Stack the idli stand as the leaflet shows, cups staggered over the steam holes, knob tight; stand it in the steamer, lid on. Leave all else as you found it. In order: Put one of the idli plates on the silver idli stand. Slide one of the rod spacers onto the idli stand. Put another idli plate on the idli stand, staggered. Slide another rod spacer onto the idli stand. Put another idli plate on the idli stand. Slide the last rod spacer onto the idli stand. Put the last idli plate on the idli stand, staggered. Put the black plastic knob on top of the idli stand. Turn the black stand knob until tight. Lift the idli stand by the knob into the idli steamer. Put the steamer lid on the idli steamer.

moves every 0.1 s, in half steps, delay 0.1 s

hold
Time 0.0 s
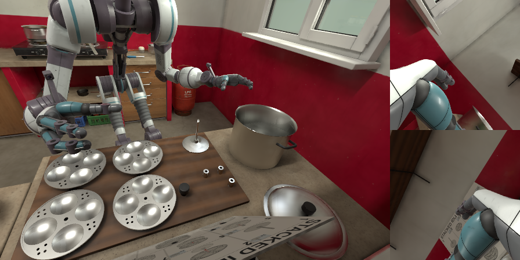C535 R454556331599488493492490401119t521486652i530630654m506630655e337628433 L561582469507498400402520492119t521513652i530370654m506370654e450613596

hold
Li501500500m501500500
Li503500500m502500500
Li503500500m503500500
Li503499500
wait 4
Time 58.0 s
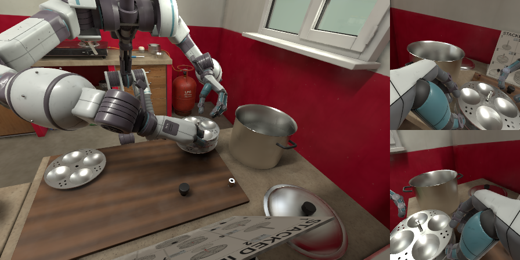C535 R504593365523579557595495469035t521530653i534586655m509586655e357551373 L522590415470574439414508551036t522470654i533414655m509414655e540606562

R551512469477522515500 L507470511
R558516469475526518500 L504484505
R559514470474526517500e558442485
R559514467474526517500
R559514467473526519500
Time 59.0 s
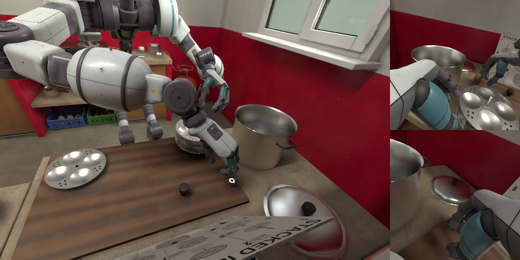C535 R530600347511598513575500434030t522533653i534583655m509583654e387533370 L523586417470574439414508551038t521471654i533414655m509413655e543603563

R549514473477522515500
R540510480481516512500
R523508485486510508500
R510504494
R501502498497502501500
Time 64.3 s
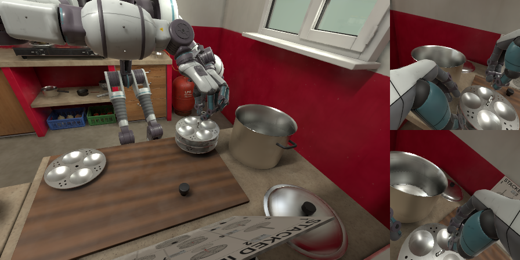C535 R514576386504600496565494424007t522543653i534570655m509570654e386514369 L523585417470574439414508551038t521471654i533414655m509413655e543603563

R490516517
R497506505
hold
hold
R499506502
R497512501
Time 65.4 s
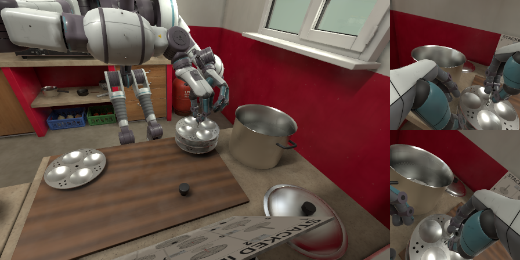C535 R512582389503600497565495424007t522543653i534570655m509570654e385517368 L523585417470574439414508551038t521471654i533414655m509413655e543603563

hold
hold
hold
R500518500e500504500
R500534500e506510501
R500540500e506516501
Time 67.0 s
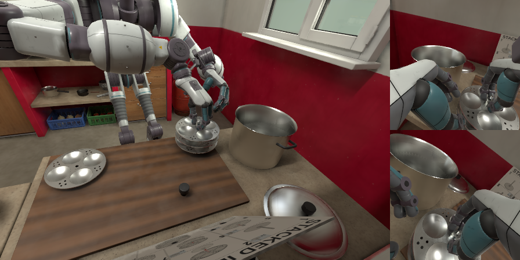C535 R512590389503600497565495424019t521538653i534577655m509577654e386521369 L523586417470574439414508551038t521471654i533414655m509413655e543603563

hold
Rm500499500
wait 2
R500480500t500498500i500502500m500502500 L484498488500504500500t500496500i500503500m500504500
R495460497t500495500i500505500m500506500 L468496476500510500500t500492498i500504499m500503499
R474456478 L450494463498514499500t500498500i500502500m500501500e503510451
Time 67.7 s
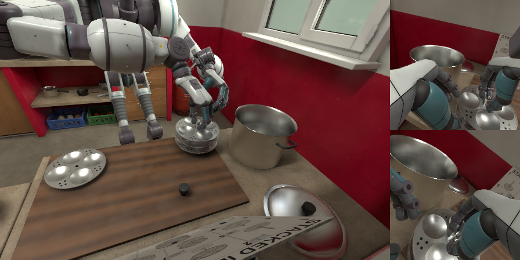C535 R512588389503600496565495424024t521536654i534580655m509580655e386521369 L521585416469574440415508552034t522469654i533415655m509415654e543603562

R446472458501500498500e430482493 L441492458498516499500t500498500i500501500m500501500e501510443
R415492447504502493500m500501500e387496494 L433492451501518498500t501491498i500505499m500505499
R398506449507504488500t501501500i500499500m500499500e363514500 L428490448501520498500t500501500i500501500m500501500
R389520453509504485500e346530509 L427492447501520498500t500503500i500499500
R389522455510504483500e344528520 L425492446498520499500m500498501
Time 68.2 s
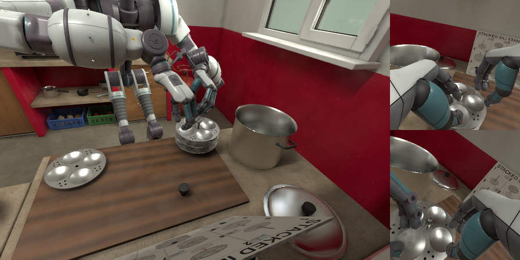C535 R495584379509600499563494423031t521532654i534583655m509584655e365519368 L505584405461574445424509565025t522463652i533419654m509418654e542606547

R388524457510504483500e347524530 L427494447498522499500
R390524458510504483500e347518539 L427498447498522499500
R390522458510504483500e352518550 L427502447500520500500
R389522455510506483500e359518558 L428508446500520500500
R389522455508506482500e364510566 L428512446498520499500
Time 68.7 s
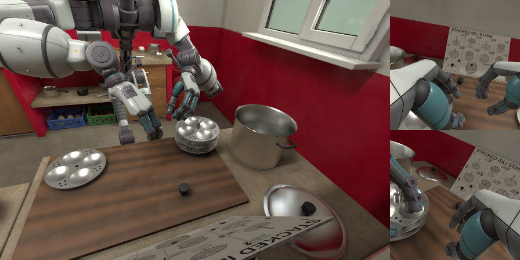C535 R468590369523597507559491420030t522533654i534583655m509583655e327525376 L486583392453574452437510577030t522467653i533417654m509416655e539609528

R388526457508504482500e374506572 L428518448498520499500
R390524458510504483500e382498574 L428522448498520499500
R389522455510504483500e391496578 L430524449498520499500
R391522456510504483500e404490576 L432530450498520499500
R389524455508504482500 L432534450498518499500
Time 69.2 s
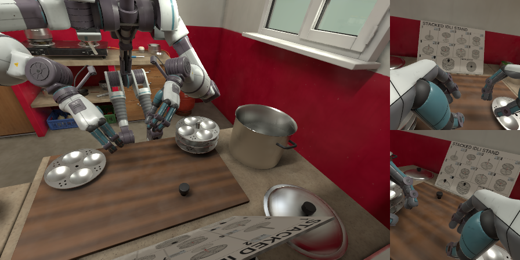C535 R440595359538592513555489417030t522533654i534583655m509583655e296526394 L468588379446575461452511587031t522467653i533417654m509416655e532610513

R391524456510506483500 L432538450500518500500
R393522457510506483500 L433536451500518500500
R404522462509504485500 L444532457498516499500
R417520467506502485500 L454528464498512499500
R428516472507502488500 L460526469498510499500e484496472
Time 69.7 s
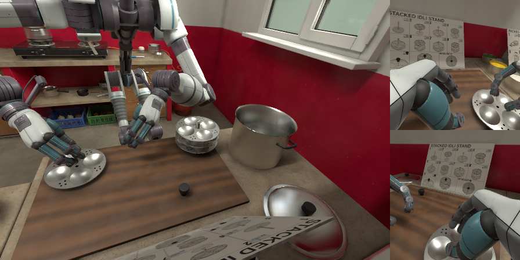C535 R415601349551584518550488414030t522533654i534583655m509583655e278523411 L451596368442575469466512593031t522467653i533417654m509416655e525612501

R434514475506504490500 L465520472500510500500
R442512477505504491500 L469518477500508500500
R445514479505502491500 L471516478500508500500
R448512478505502491500 L470518480498508499500
R448512478505502491500 L471516478498508499500
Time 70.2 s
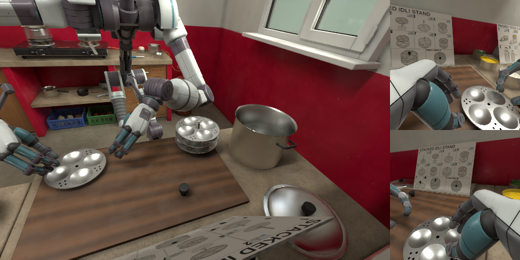C535 R400604343559578521547488413030t522533654i534583655m509583655e272522419 L442601362440576474474512596031t522467653i533417654m509416655e521611495

R457508482504502493500 L475514483500506500500
R477504491 L486508489
hold
hold
hold
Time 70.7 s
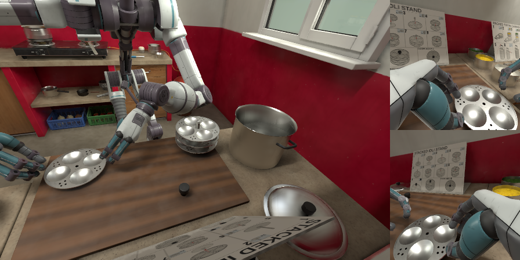C535 R393605340562576521546488412030t522533654i534583655m509583655e270521421 L438604359439576476477512597031t522467653i533417654m509416655e519611491

R499516497 L499514497
R500528496 L498530496
R505532496 L494538494
R510522499 L492532493498500499500
R511514502 L490520494
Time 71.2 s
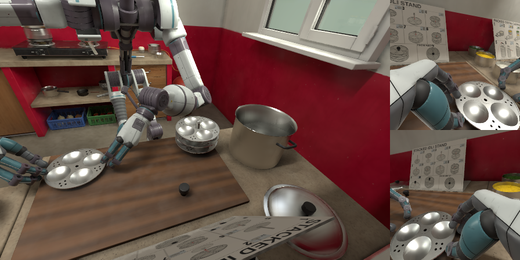C535 R393610340562576522546488412030t522533654i534583655m509583655e272522419 L438609358439576476477512597031t522467653i533417654m509416655e517612492

R511508504498500499500 L487508495
R513504505t500500499 L485504494
R515504506 L485504494
Rt501499500 L487504495
Lt502499501
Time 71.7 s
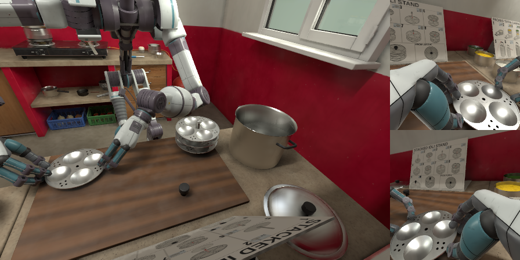C535 R395611340562576521546487412030t520533653i534583655m509583654e273523418 L436610357440576476477513597031t519468653i533417654m509418654e515613491

hold
Lt502499500
Rt503500501
R513496505m501502501 L489498498
R513482505502498501500 L489480498501500503500
R521466508t504500500 L497462501e508488486
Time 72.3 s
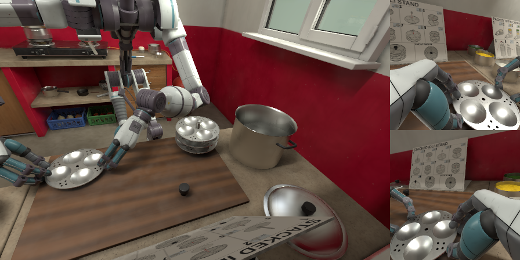C535 R395611340562576521546487412030t520532653i534583655m509582654e273523418 L436610357440576476477512597031t519468653i533417654m509418654e515613491

R529456510503496499500 L507452509501498503500e514484488
R544454517503494499500t505502500m501503502 L520454517502496501500
R558454520503492499500t506502500m501504502 L531456523502494501500
R572458524503490499500 L545458529501492503500
R584462527503486499500t506502500 L555462537501490503500
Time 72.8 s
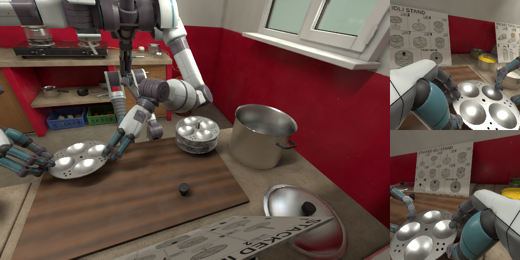C535 R401601342560576524548489413030t519532653i534583655m509582654e273522418 L441600360440576475474511596031t517469653i533417654m508418654e520610491

R597462532501484498500m501504502e536500451 L565462543501490503500
R602460535501484498500t506502500e543494447 L572460547499488502500
R609458536500484500500t507502500m501504502 L576460548499488502500
R612458538500484500500m501504502 L578460549500486500500e548484549
R611460540501484498500 L578460549500486500500e548480549
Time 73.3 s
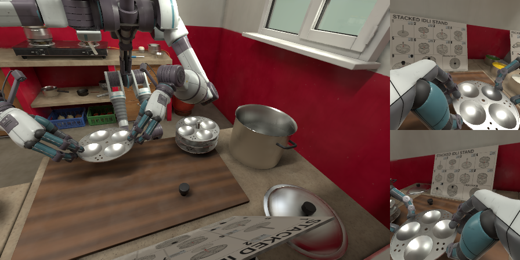C535 R421591348557576531558490419030t520532653i534583655m509582654e281521408 L460590370443576469464511593031t517469653i533417654m508419653e530608502

R609460539501484498500t506503500m501505502 L575458549499486502500
R609462539501482498500 L575462549501488503500
R614464539501482498500 L578464549501486503500
R616468540501482498500m501504501 L580470550500486500500
R617474541501482498500e589488436 L579476551499484502500e538480565
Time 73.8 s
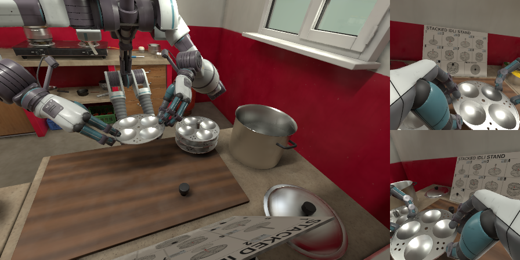C535 R446582356552576538568490427030t521533653i534583655m509583655e295520394 L481581382447576462452510587031t517469653i533417654m508419653e541604515

R617480541501480498500e597490439 L579480551499484502500e535480570
R620486541501480498500e603496440 L581488552499482502500e529482573
R622492542501480498500e607506445 L582494551500482500500e522482576
R621498543501478498500e611512450 L579500551500480500500e520482579
R619498542501478498500e613516455 L578500549499482502500
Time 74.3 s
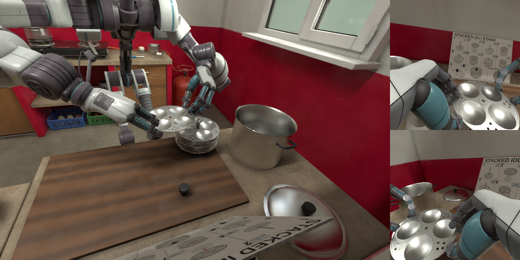C535 R473577364545576546579490439030t521533653i534583655m509584654e318518380 L504576396454576454439510578031t517469653i533417654m508419653e550599534

R616500543501480498500e614522461 L575502549499482502500
R600506538501484498500e599520470 L565506539499486502500
R574518532501490498500e577518480 L545518526500490500500
R544520524501494498500m502503502e548512489 L523520512
R522514518e519508495
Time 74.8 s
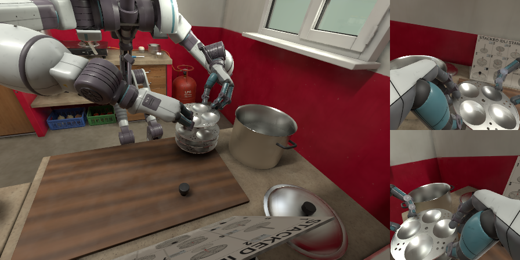C535 R497578371538576552587490451030t521533653i534583655m509584654e341522371 L523578407461576448428510569031t517469653i533417654m508419653e554593553

Rt506501500
hold
hold
R508504510501496503500t506502499 L492508493497500505500
R509508508m501504502 L491514492496498507500
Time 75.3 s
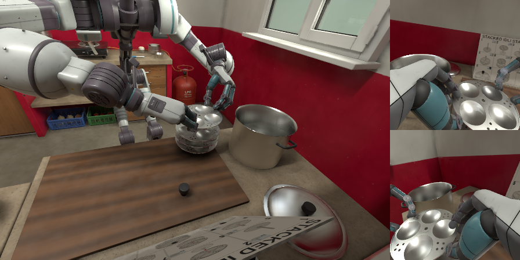C535 R499580372538576552587490451030t522532653i534583655m509583654e343523371 L525579408462576448428510568031t517469653i533417654m508419653e554593555

R508512510501496503500 L491518492
R507516511t505502500 L490516494
R506514513502498501500 L491514495499500502500
R506514513 L492514493
Rt505503500m501505502
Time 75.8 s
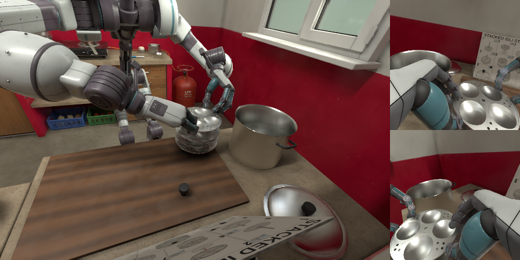C535 R499583371536577552588492453030t522532653i534583655m509583655e345524370 L524583408460575447426509567031t517469653i533417654m508419653e552595556

hold
R506502513
R506502513
hold
R506504513 L491504495
R506508513t504502500 L491510495
R506514513501498498500m500504501 L491512495
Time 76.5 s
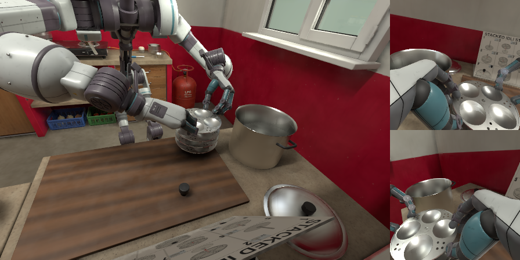C535 R499584371536577552588492453030t522533653i534583655m509584655e345525371 L524584408460575447426508567031t517469653i533417654m508419653e551596557

R506514513 L492514493498502499500
R506512513 L492510493
R506506510t505502501
L491500495497500501500
Rm501503502
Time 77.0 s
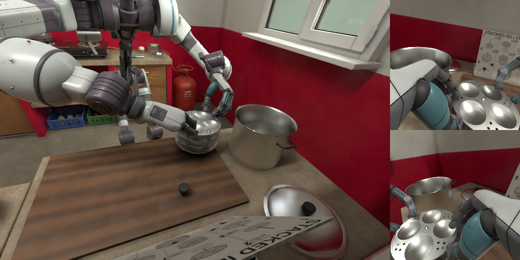C535 R499586371536577552588491453030t521533653i534583655m508584654e345526371 L524586408461575447427509567031t517469653i533417654m508419653e550597558

R507502511t505501500m502503502
R507502509i500501500 L495500497m501499501
R498500499t505497500i500504500m502507501 L502498508t504499500m501498501
R488498488t505496500 L510494515t504500500i500498500m501496501
R474492489502498497500m500506501e473508507 L508482502502504497500t503502500i500497500m500495500
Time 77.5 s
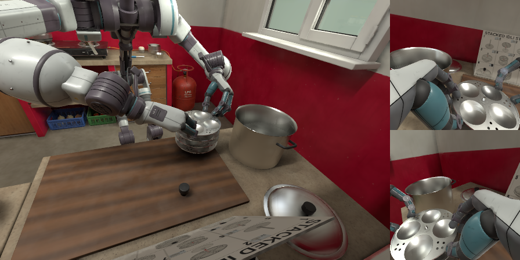C535 R499586371535577553588492453031t522533654i534584655m510586655e345527371 L524586408461575446426509567031t518469653i533417654m509418654e550597559

R461488500501498494500t498501500i500497500m499496500 L501468479507506492500m500497500
R443484529504498489500t496505499i499496499m499495498 L486456441513510487500t500505500i500495500m500495500e501516380
R432482555506496485500t497512497i499494498m499492497 L474450410517512482500t500506500i500494500m500494500e474540324
R425478567507496483500t498501500i500499500m499498499 L460456390519514479500e474522304
R427478568507494483500t499504499i500497500m499496499 L460466383520516477500i500497500
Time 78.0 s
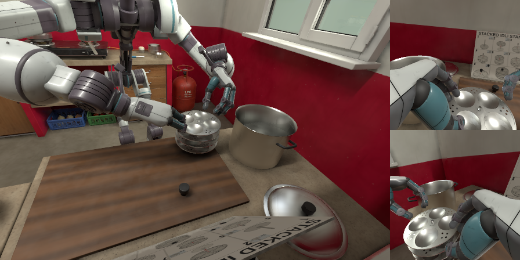C535 R488583375540573555588487455028t523535653i533582654m509585654e332530375 L523579400463581454432510572043t521473653i533411654m509411654e551598540

R440482558507496488500t500508498i500495499m500494499 L463480383520516477500
R460486544505496491500t499496501i500501501m500500501 L463488383520516477500
R481492521503498495500i500504500 L461496382520516477500
R493500508t499492502i500504501m500503501 L461504382519516476500
L463516383519514476500
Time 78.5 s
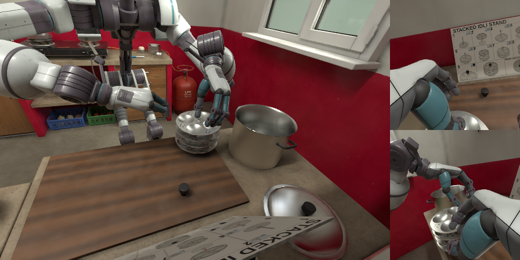C535 R476579388545567559588480456026t521536653i533582655m509582654e316534382 L514574372475594475445508583048t521476653i533408654m509408654e548590498

L462530387519514476500
R500498500 L465548394518514478500
L467564402514514480500
L471578415512512484500e457484440
L476582427508510486500e460492453
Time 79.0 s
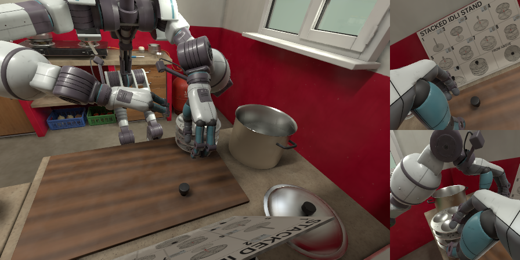C535 R475579388545567559588480457029t521533653i533583655m509583654e316534382 L505583345492599493457503590048t521476653i533408654m509408654e537579470

L482574448506506490500e468496467
L488556465504504493500e484492479
L494530483e498492492
L499514495e503498499
hold
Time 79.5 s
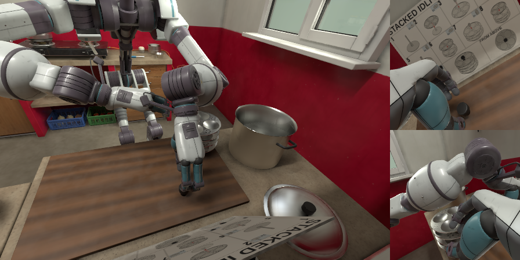C535 R475579388545567559588480457029t521533653i533583655m509583654e316534382 L501598333500600501462499593048t521476653i533408654m509408654e531575462

hold
hold
L500516496
L500530493
L500538493
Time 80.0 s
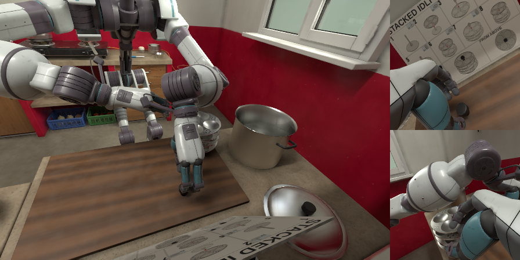C535 R475579388545567559588480457029t521533653i533583655m509583654e316534382 L501599333500600500462500593048t521476653i533408654m509408654e531576462

L500532496t500498500i500501500m500501500
L499528497t500496500i500504500m500504500
L500524500t501493500i500503500m500503500
L500514500t500500501i501500500m500500501
Lt500499500i500502500m500501500
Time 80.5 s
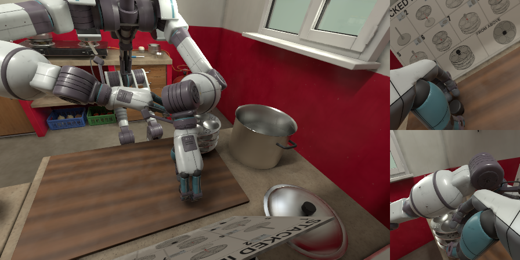C535 R476579388545567559588480457029t521533653i533583655m509583654e316534382 L501607331500600500462500593041t521472653i533411654m509411654e529579463

L500500500t501492499i500505500m500505499
Lt500499500i500501500m500502500
Lt500498500i500502500m500503500
Lt499499501i500504500m500504501
hold
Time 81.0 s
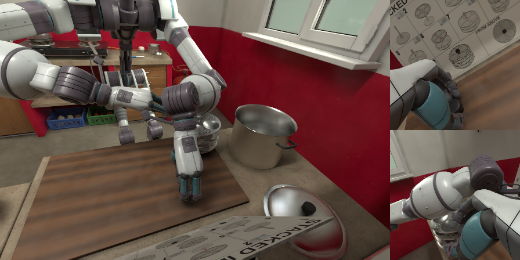C535 R475579388545567559588480457029t521533653i533583655m509583654e316534382 L501608332500600500462500593036t522469653i534413654m509413654e529579463

Lt500496500i500505500m500505500
Lt500495500i500505500m500506500
Lt500495500m500506500
Lt500501500i500505500m500501500
Li500505500m500499499
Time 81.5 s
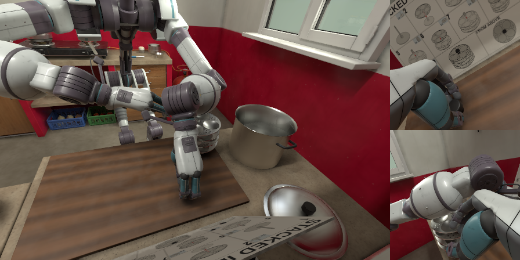C535 R475579388545567559588480457029t521533653i533583655m509583654e316534382 L501608332500600500462500593025t522465654i534421655m509420655e529579463

Lt500493498i500502499m500504498
Lt502480495i499505498m499510497
Lt502478495i499506498m499510497
Lt502478494i498509497m499511496
Lt502477493i498510497m500512495
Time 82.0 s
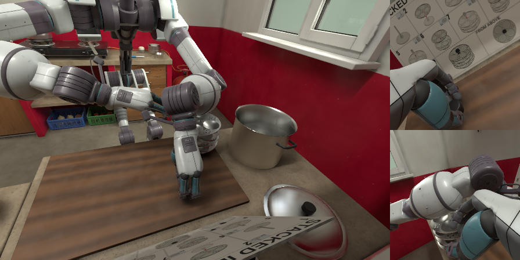C535 R475579388545567559588480457029t521533653i533583655m509583654e316534382 L501608332500600500462500593022t522463653i534422654m509421655e529579463

hold
hold
L501476503500498500500
L502450513500494500500
L505432535500482500500t502476493i498511497m499513495e519482504
L509436559500470500500
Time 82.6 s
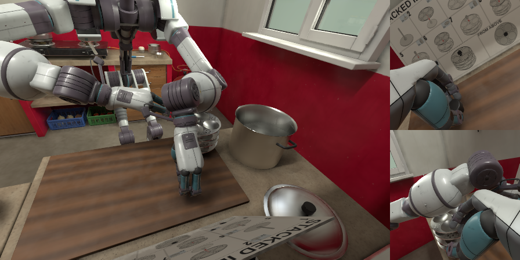C535 R476579388545567559588480456029t521533653i533583655m509583654e316534382 L501603332500600499461500592021t522463653i534422654m509421655e530578463

L512440574500462500500t502473491i498512496m499515494
L513448580503460499500t502471489i498514495m499516493
L513450580503458499500t503469489m499517493
L513450580503458499500i498514495
L512450582503458499500e510496506
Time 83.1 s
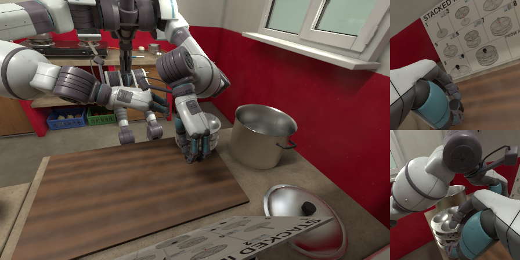C535 R476579388545567559588480457029t521533653i533583655m509583654e316534382 L504589350500600498435501576020t522462653i533423654m508421655e534579467

Rt500504500i500498500m500498500 L510452578503460499500e519482504
R506500494501502498500t500507500i500495500m500495500 L506458564504466500500e558426504
R511500486500504496500i500495500 L506468552504472500500e589372506
R514500480501506494500t500505500i500495500m500495500 L512470547504476500500e594348509
R521498473502510492500t501503499i500498499m500499499 L512476554503474502500e580348515
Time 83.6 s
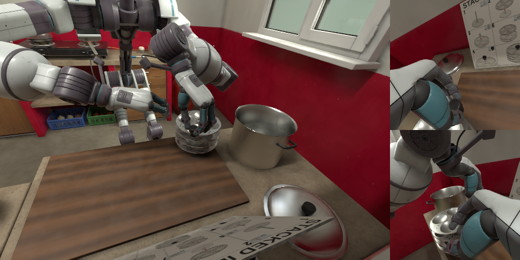C535 R477579387546566559587479455020t521539653i533579655m509579654e316535382 L506578367501600498415502552020t522463653i533423654m508422655e545567470

R532496458504516489500t501511497i499494498m500495498 L511474564502468504500e569340517
R539494446506520485500t500500499i501500500m500501500 L512480574502462504500e555344521
R542498446505522484500t500506499i500497500m500497500 L514492575503460502500e541364522
R538496451504520486500t501510497i499495499m500495499 L514504566503464502500e523396516
R531500460503516488500t502516495i499492497m500492497 L510516550503474502500e513432513
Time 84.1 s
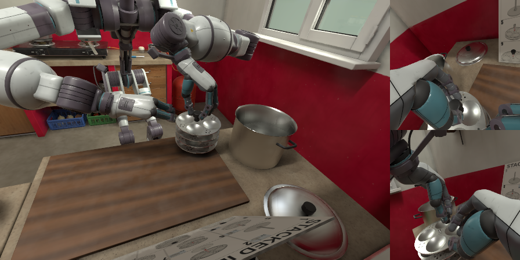C535 R485577376560559555578472444011t522545652i534575654m509576654e320540381 L509573383501600498404501527020t522463653i533423654m508422655e561530475

R521498473502510492500t499492502i501503501m500501501 L505518531503484502500t502470489e508462510
L504510514e500482500
Rt499487504
R499502502m500502501 L500500500
hold
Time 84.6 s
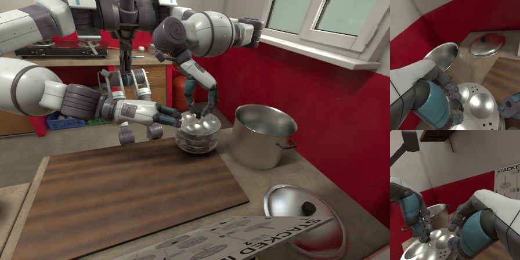C535 R490577370567554551572469438012t521542653i534575655m509574654e323544380 L511576390500600499401500514020t522463653i533423654m508422655e563521477

hold
L503504499e500492500
L505508499e500484500
L505512499e500480500
L503512499e500482500
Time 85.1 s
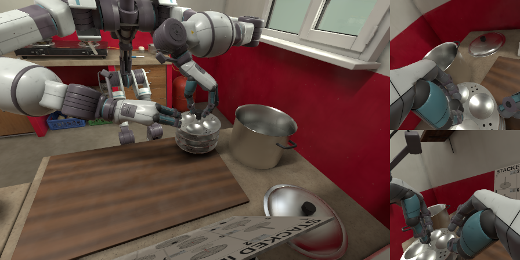C535 R490577370567554551572469438014t521541653i534575655m509575655e323544380 L511577390500600500401500514020t522463653i533423654m508422655e563519477

L502512501e498482499
L500510500e498482499
Le500486500
hold
hold
